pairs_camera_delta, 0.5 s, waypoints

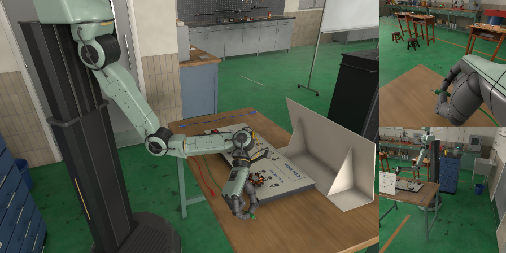R 200 303 795, 38 93 2, -78 33 -53, 0, tips 22 42 128, 25 66 131, 8 54 76, -14 52 68. Base. Camera 700, -5 -88 -48

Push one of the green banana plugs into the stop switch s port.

position x=-2 y=-101 z=+7 rotation rx=-3.2 ry=-9.2 rz=-9.2 thumb thumb_x=+2 thumb_y=+13 thumb_z=-6 index index_x=+2 index_y=-13 index_z=-8 middle middle_x=+0 middle_y=+0 middle_z=+0 ring ring_x=+0 ring_y=+0 ring_z=+0 | base forward=+0 left=+0 turn_left=+0.0
